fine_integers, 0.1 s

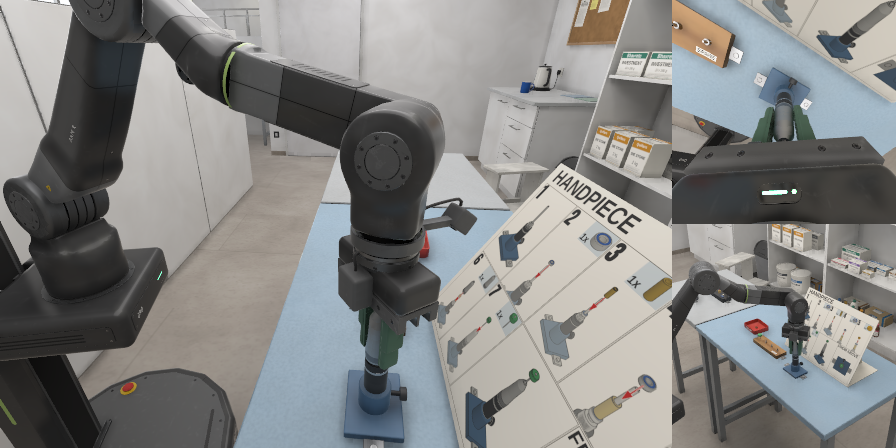R 576 -389 955, 0 0 -100, 34 -94 0, 27. Camera 486 -666 1254, 13 88 -45, 99 -15 0
57579,-38912,95510,-30911,-5416,9,2684

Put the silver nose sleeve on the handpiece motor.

57551,-38848,95296,-31319,1813,14,0
